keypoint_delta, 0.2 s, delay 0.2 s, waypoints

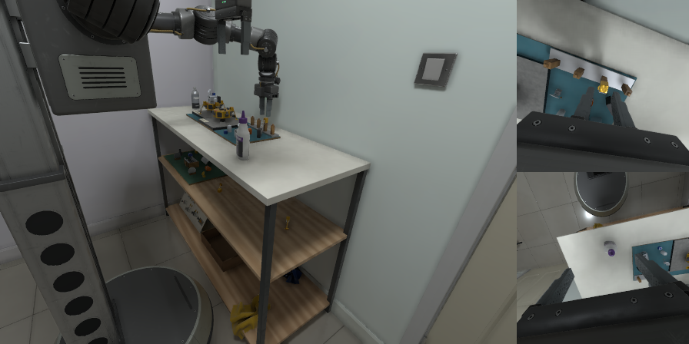R -72 -14 753, 0 100 0, -60 0 80, 110. L 40 228 1100, 1 100 1, 65 0 -76, 31. Camera 1146, 2 43 90, 100 -4 0

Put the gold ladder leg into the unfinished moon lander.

R500500500500500501499500500 L499518498499500501500499501
